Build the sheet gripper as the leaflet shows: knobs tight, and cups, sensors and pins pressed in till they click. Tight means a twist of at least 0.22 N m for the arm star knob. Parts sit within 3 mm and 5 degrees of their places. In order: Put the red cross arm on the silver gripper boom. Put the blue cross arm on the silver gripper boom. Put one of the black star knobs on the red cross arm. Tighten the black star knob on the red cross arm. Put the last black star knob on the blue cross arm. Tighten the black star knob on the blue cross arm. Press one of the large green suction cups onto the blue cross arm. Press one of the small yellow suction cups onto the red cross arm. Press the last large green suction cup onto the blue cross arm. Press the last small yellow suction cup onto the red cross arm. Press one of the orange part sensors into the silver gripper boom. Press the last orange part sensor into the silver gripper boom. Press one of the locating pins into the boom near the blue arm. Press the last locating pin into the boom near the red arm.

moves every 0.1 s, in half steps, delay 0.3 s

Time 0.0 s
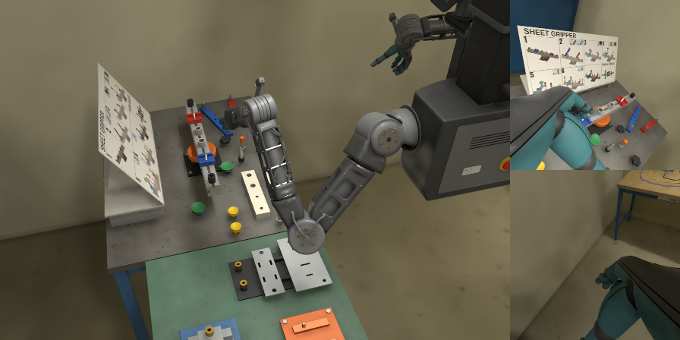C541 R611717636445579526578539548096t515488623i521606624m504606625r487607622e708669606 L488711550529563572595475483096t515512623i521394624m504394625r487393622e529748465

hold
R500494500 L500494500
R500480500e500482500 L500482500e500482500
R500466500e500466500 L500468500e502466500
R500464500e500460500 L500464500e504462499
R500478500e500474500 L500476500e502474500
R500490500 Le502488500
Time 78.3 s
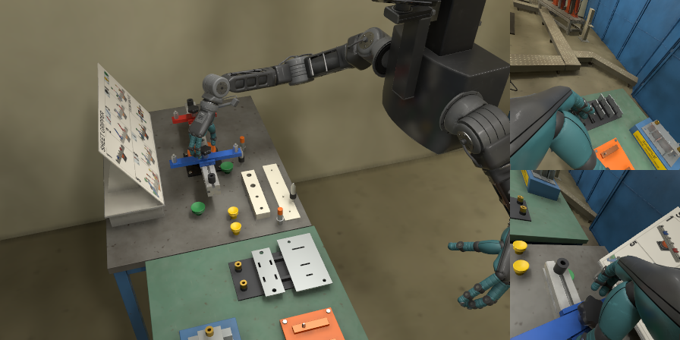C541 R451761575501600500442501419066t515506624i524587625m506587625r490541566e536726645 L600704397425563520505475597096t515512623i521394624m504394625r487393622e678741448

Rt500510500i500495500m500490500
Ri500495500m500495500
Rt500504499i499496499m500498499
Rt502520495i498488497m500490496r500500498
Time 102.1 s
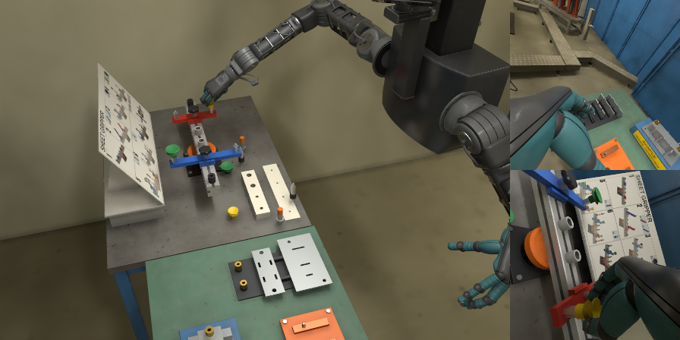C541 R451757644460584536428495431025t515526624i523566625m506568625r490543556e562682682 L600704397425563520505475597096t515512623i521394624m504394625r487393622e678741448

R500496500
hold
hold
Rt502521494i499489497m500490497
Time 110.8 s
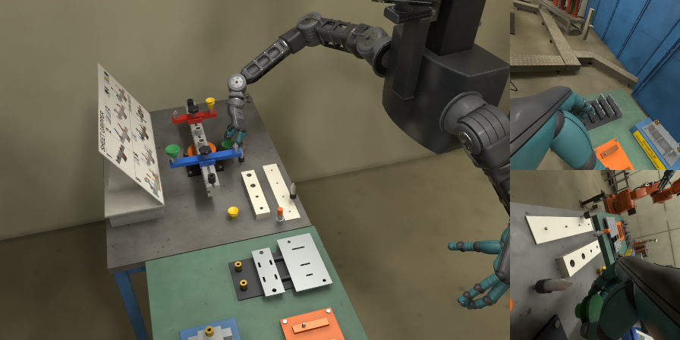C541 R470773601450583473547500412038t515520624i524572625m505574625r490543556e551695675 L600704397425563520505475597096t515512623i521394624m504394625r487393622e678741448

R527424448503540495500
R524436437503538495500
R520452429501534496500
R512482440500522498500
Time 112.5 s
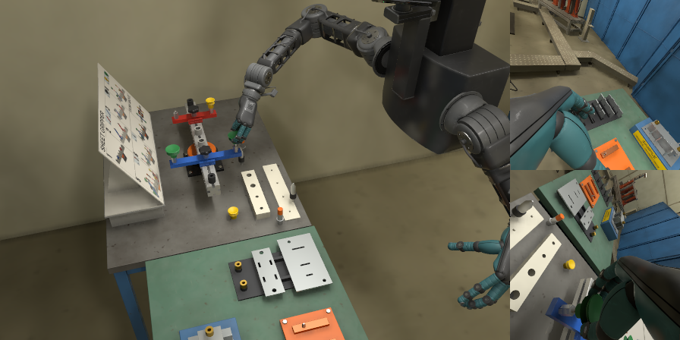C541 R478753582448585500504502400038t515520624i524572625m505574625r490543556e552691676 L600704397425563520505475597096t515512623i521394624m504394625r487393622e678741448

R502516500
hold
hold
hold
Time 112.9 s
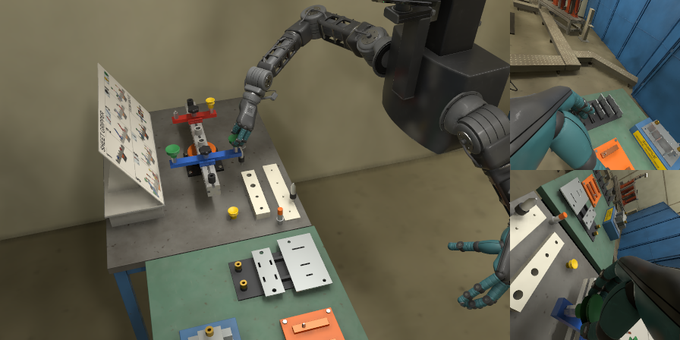C541 R478756582448585500504502400038t515520624i524572625m505574625r490543556e552692676 L600704397425563520505475597096t515512623i521394624m504394625r487393622e678741448

R500502500
R500498500
R500498500
R500498500
hold
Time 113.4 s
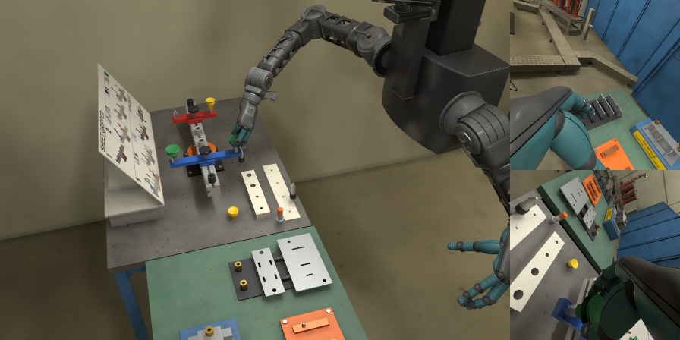C541 R478756582448585500504502400038t514520624i524572625m505574625r490543556e552692676 L600704397425563520505475597096t515512623i521394624m504394625r487393622e678741448

hold
Ri496478494m501478493
Rt503532490i497484496m500483495
Rt501511498i499494499m500494499
Rt500499500i501501500m499501500
Rt500497500i501503500m500503500
Rt500496500i500505500m500505500
Rt500491500i500510500m500510500r500498504
Rt500493500i500507500m501507500r500497506
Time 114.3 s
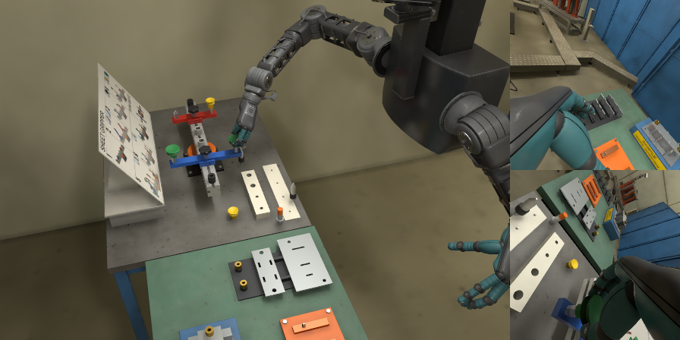C541 R478756582448585500504502400042t515517624i524573625m505576626r490543556e552692676 L600704397425563520505475597096t515512623i521394624m504394625r487393622e678741448

Rt500497500i500504500m501502500r500498507
Rr500499506
Rr500500504
hold
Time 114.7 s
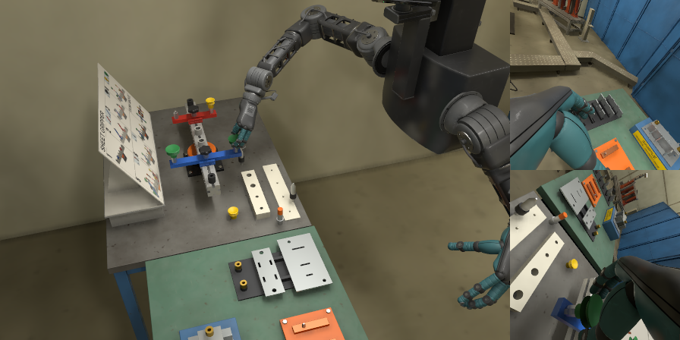C541 R478756582448585500504502400059t515510624i524582625m506584626r490540561e552692676 L600704397425563520505475597096t515512623i521394624m504394625r487393622e678741448

hold
R503482497t500496500i499505500m500504500
R508466490
R512460464500502500500e486494493
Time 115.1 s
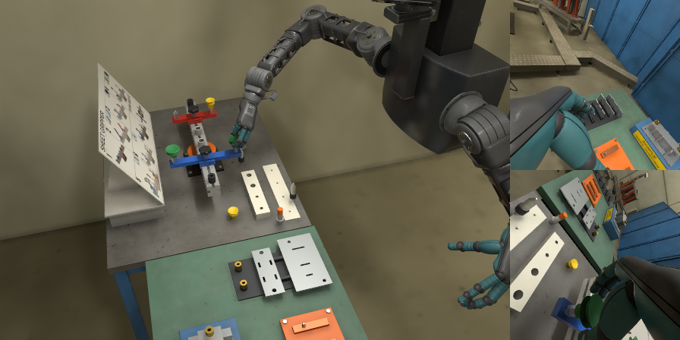C541 R478756582448585500504502400057t515511624i524582625m506583626r490540566e552692676 L600704397425563520505475597096t515512623i521394624m504394625r487393622e678741448

R516472437500506500500i500501500
R517492406499512502500
R515522392499518502500
R507550389499524504500
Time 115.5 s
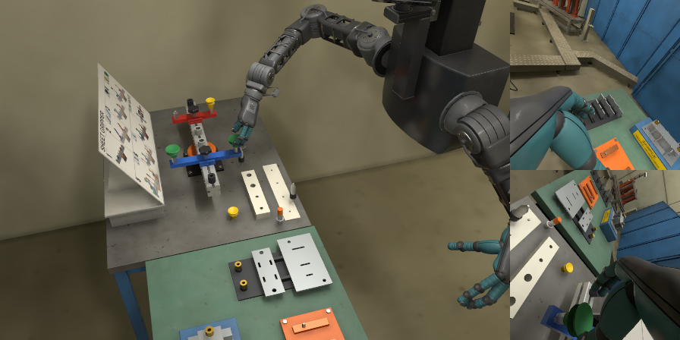C541 R480749575448585501503503400065t514507624i523587625m506587626r490540566e549691674 L600704397425563520505475597096t515512623i521394624m504394625r487393622e678741448

R494572399499530504500
R487586409499530504500
R480592416499530504500
R478590423499526504500
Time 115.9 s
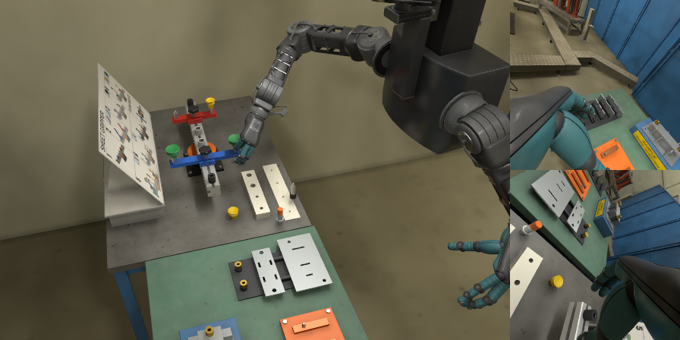C541 R482758554447584509486502401065t514507624i523587626m506587626r490540566e536705659 L600704397425563520505475597096t515512623i521394624m504394625r487393622e678741448

R479586429499524504500
R486572448499516504500
R493556469499510504500
R496532491500504502500
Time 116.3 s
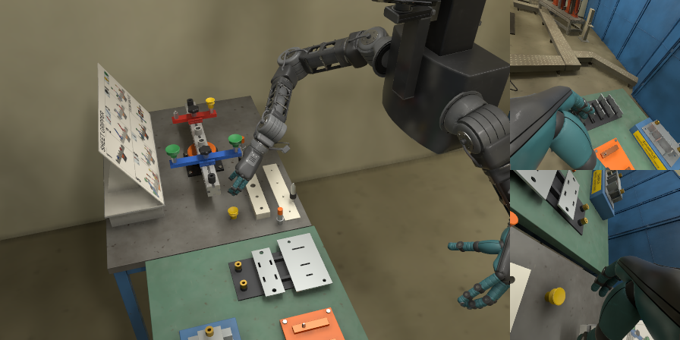C541 R478776537447583519467500406065t515507624i523587626m506587626r490540566e530722640 L600704397425563520505475597096t515512623i521394624m504394625r487393622e678741448

hold
R498502500500500500500
hold
R498504500t500506500i500495500m500495500
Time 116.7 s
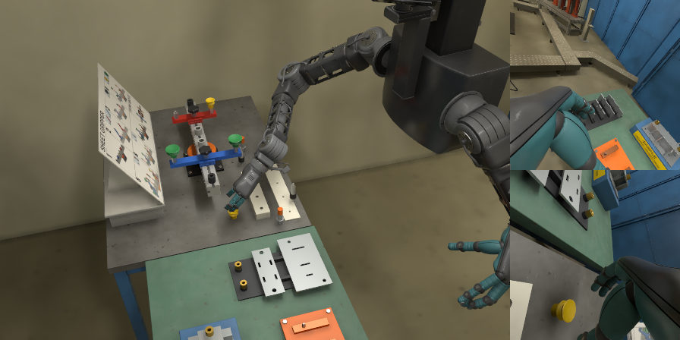C541 R477783533447582521463500407065t515507624i523587626m506587626r490540566e531727634 L600704397425563520505475597096t515512623i521394624m504394625r487393622e678741448

R496518501e497500497
R494534499m500495500
R494544499t501503500
R498546499t501516498i500492499m500492498r500500498
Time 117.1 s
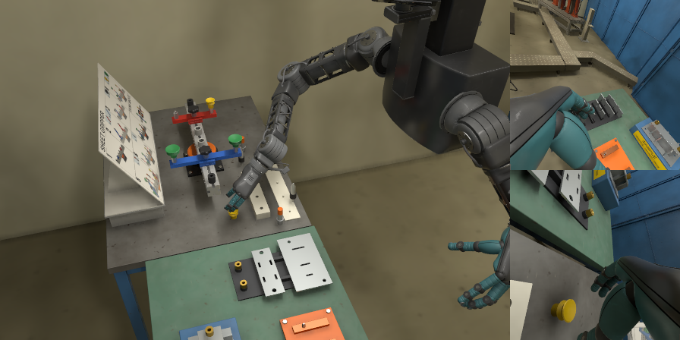C541 R476785533447582521463500407057t515511624i523583626m506583626r490540566e531727633 L600704397425563520505475597096t515512623i521394624m504394625r487393622e678741448

R500544500t501505500i500497500m500497499r500501500
R500536500t500498500i500499500m500501500r500500501
R498520500m500503501
R500508500
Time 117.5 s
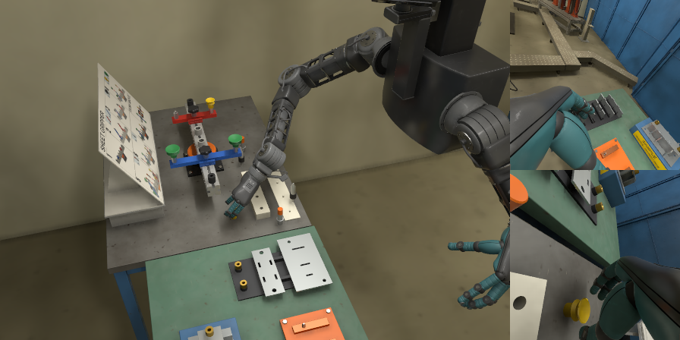C541 R476794533447582521463500407040t516522624i523577625m506577624r490540565e532730631 L600704397425563520505475597096t515512623i521394624m504394625r487393622e678741448

Ri500501500
hold
Rt500507500i500494500m500494500
Rt500512500i500488500m500488500
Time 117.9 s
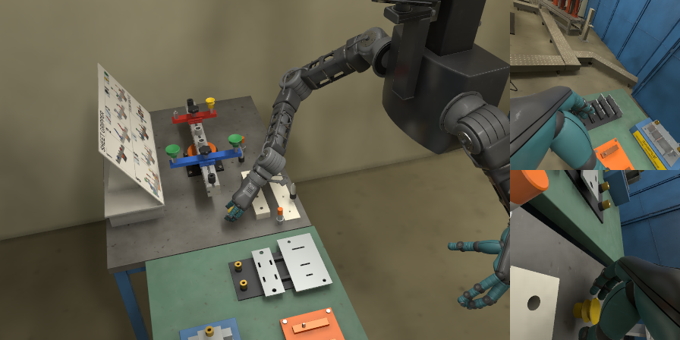C541 R476797533447582521463500407050t515514624i524579625m506580625r490540566e533731631 L600704397425563520505475597096t515512623i521394624m504394625r487393622e678741448

Rt500512500i500488500m500488500
Rt500510500i500488500m500488500
Rt500501500i500495500m500498500
Rt501513496i499494498m500494497r500500499
Rt503530489i498488495m499488494r500500497
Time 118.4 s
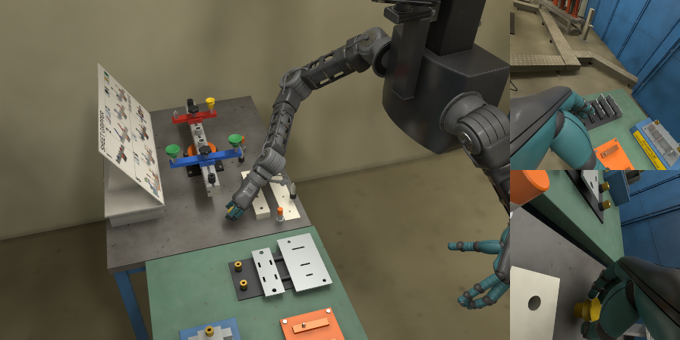C541 R476797533447582521463500407030t515524624i524569626m506569626r490540566e533731631 L600704397425563520505475597096t515512623i521394624m504394625r487393622e678741448

Rt505541482i497482493m499482491
Rt504538483i498481493r500500497
Rt504538483i498478492m499480491r500500497
Rm499480492r500500497
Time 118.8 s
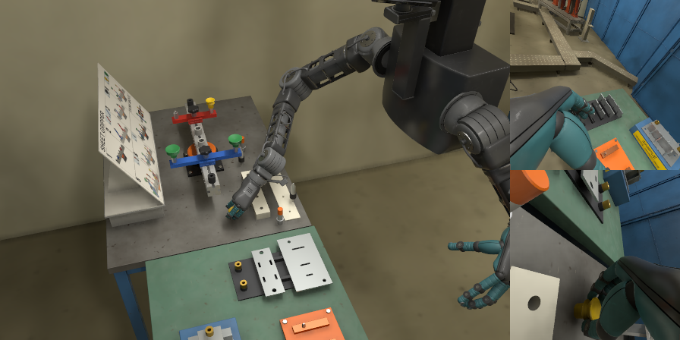C541 R476797533447582521463500407026t515526624i524567625m506567625r490540564e533731631 L600704397425563520505475597096t515512623i521394624m504394625r487393622e678741448

Rr500500497
hold
Ri496479493r500501497
hold
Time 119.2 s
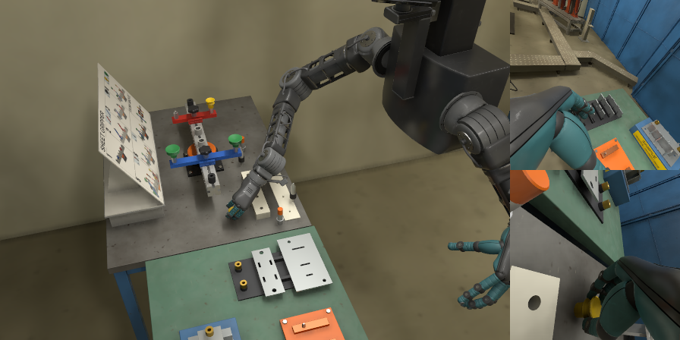C541 R476797533447582521463500407025t515527624i525567625m505567625r490540561e533731631 L600704397425563520505475597096t515512623i521394624m504394625r487393622e678741448

hold
R500496500r500501498
R500482502
R499464504
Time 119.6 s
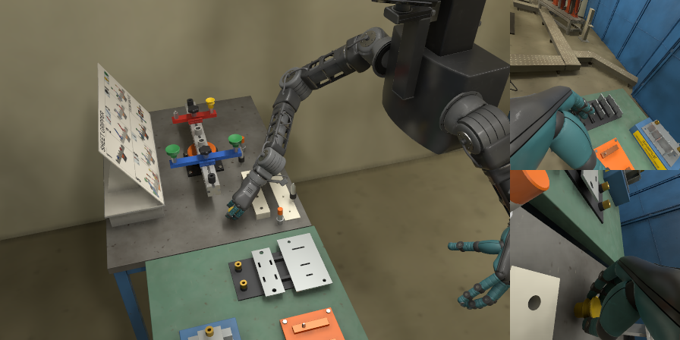C541 R476797533447582521463500407025t515527624i524567625m505567625r490541558e533731631 L600704397425563520505475597096t515512623i521394624m504394625r487393622e678741448

R499444513r500501500
R501434520
R500440525
R499456521e493472524
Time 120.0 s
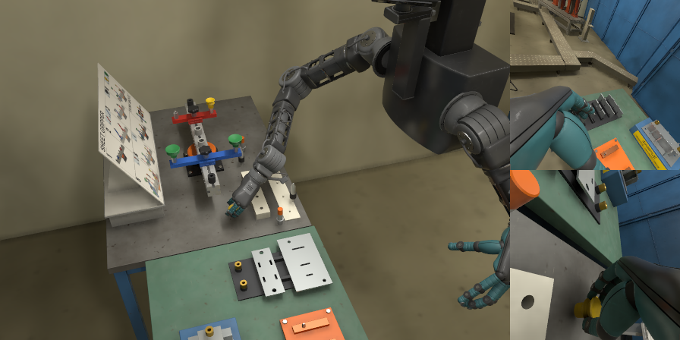C541 R476792534447582521463500407025t515527624i524567625m505567625r490542556e532729633 L600704397425563520505475597096t515512623i521394624m504394625r487393622e678741448

R500476510
hold
R502500500
hold
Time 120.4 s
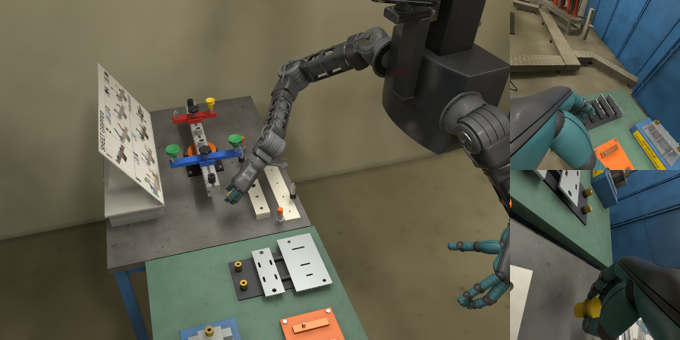C541 R475780538447582521463500407025t515527624i524567625m505567625r490543556e531723638 L600704397425563520505475597096t515512623i521394624m504394625r487393622e678741448

R499498502
R497482513
R494462526
R485442549500504500500
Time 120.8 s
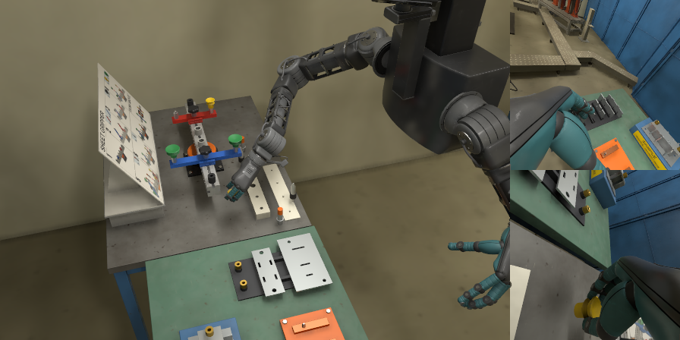C541 R476780538447582521463500407025t515527624i524567625m505567625r490543556e531723638 L600704397425563520505475597096t515512623i521394624m504394625r487393622e678741448

R479428567500508500500
R472420581500514500500
R465420588498518500500
R458426592498524499500
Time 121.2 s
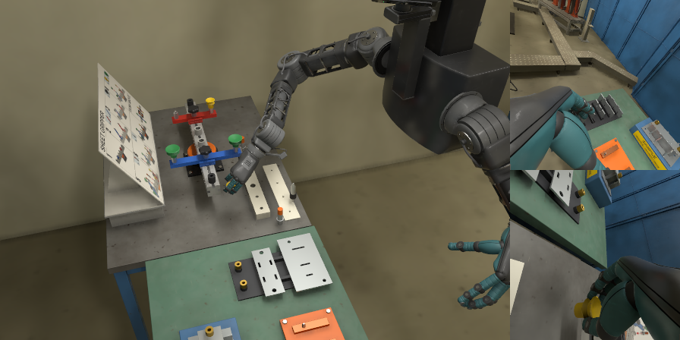C541 R473771545447582522461499408025t515527624i524567625m505567625r490543556e531717646 L600704397425563520505475597096t515512623i521394624m504394625r487393622e678741448

R455432595498526499500
R447440597498528500500e517456539
R441450598498530500500e516460533
R436460602498530500500
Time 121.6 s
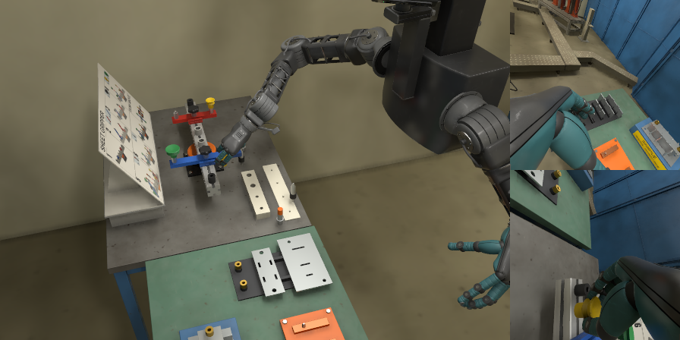C541 R466756564451583528449498414025t515527624i524567625m505567625r490543556e535707658 L600704397425563520505475597096t515512623i521394624m504394625r487393622e678741448

R434468602498532500500
R432476602498532500500
R430486603498532500500
R426498604498530500500t503537484i497478492
